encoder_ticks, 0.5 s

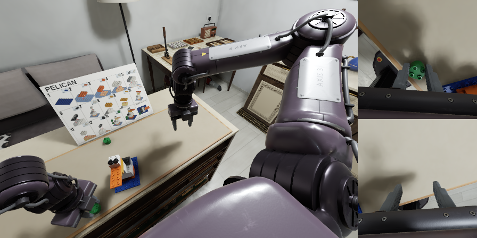R joints 133 54 -135 117 -72 18 -18, 427 -272 130, 0 0 -100, -27 -96 0, 59. L joints 113 39 -128 127 -61 1 42, 359 156 34, 0 0 -100, 76 -65 0, 30. Torso joints 710. Base. Camera 121 -45 581, 56 -38 -73, -56 -83 0
3563,2663,515,3382,1226,2247,1840,59,3338,2492,592,3496,1351,2062,2524,30,710,0,0,2048

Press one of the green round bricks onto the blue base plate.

3562,2661,514,3380,1227,2248,1839,59,3379,2422,612,3361,1344,2182,2326,0,710,0,0,2048
